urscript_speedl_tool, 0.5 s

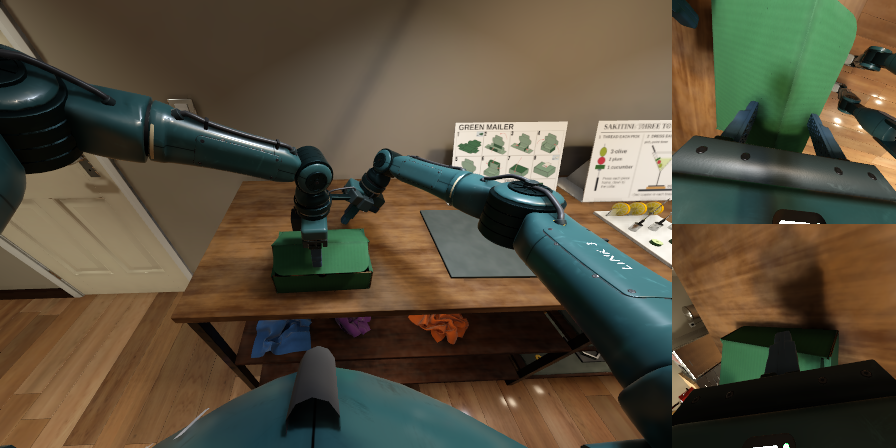R 28 439 517, -50 87 -2, 86 50 8, 0. L -44 384 351, -1 100 9, 8 9 -99, 70. Base. Camera 530, 0 66 75, 100 0 0

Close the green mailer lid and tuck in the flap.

speedl(in_tool([-0.016, -0.062, 0.079, 0.01, -0.06, 0.01]), a=5) # right
rq_move(255) # right
speedl(in_tool([0.000, 0.000, 0.000, 0.00, 0.00, 0.00]), a=5) # left
rq_move(94) # left
set_base([0.000, 0.000, 0.000])
